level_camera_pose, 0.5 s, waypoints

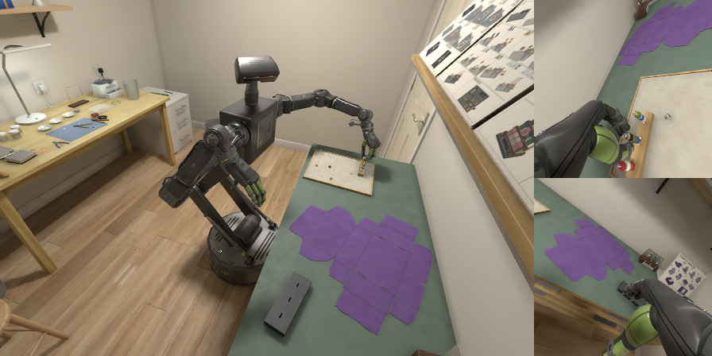R -31 584 682, 0 100 0, 89 0 -45, 96, tips 15 -12 123, 21 106 124, 4 106 125, -13 107 122, -28 104 102. L 594 737 1226, 0 100 1, -41 -1 91, 18, tips 16 -29 125, 24 -63 125, 6 -61 125, -10 -42 59, -22 -41 53. Base. Camera 835, 4 60 80, 100 -6 0
R492646421500600500589500455096t500500500i500500500m500500500r500500500l500500500 L649684556500600501459499591018t500500500i500500500m500500500r500500500l500500500 B500500500

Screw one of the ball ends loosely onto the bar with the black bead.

R492646420500600500589500455096 L649684556500600500407500537018t500499499m500497500r500502506l500502505
